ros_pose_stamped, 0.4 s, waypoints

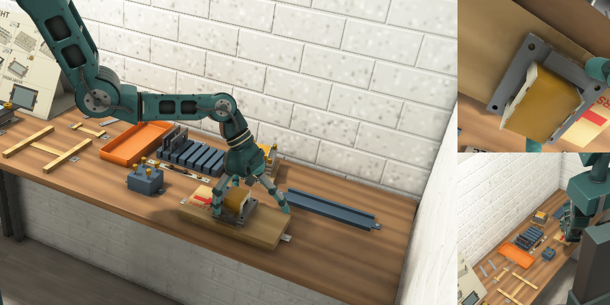R 465 -236 62, -1 0 -100, -51 86 0, 144, tips 0 -116 131, 55 32 153, -53 30 153. Base. Camera -199 -975 794, 55 66 -52, 80 -59 9
pose: {position: {x: 0.4650, y: -0.2358, z: 0.0619}, orientation: {x: 0.263, y: -0.965, z: 0.002, w: 0.003}}
gripper: {position: 0.1439}
thumb: {thumb_x: 0.0000, thumb_y: -0.1162, thumb_z: 0.1313}
index: {index_x: 0.0552, index_y: 0.0318, index_z: 0.1531}
middle: {middle_x: -0.0527, middle_y: 0.0304, middle_z: 0.1531}
base: {forward: 0.0000, left: 0.0000, turn_left: 0.000}

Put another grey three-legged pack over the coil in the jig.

pose: {position: {x: 0.4690, y: -0.2433, z: 0.0595}, orientation: {x: 0.263, y: -0.965, z: 0.001, w: 0.003}}
gripper: {position: 0.1294}
thumb: {thumb_x: 0.0000, thumb_y: -0.1154, thumb_z: 0.1320}
index: {index_x: 0.0457, index_y: 0.0266, index_z: 0.1535}
middle: {middle_x: -0.0424, middle_y: 0.0248, middle_z: 0.1532}
base: {forward: -0.0001, left: 0.0000, turn_left: 0.000}
